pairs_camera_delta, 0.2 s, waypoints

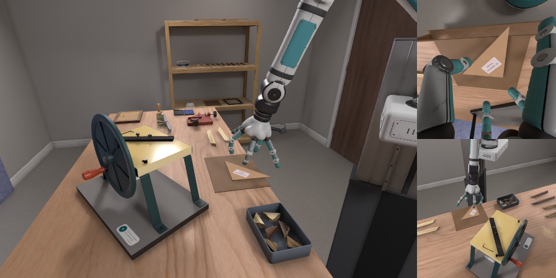R 143 51 862, -23 82 53, -74 20 -64, 96, tips 0 -56 147, 113 -37 129, 33 45 147, -33 45 146, -112 -37 129. Camera 498, -1 -91 -41

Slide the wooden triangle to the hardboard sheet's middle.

position x=-8 y=+9 z=+5 rotation rx=-1.0 ry=-1.2 rz=-5.9 grip=+1 thumb thumb_x=+0 thumb_y=+0 thumb_z=+0 index index_x=+0 index_y=+0 index_z=+0 middle middle_x=+0 middle_y=+0 middle_z=+0 ring ring_x=+0 ring_y=+0 ring_z=+0 little little_x=+0 little_y=+0 little_z=+0
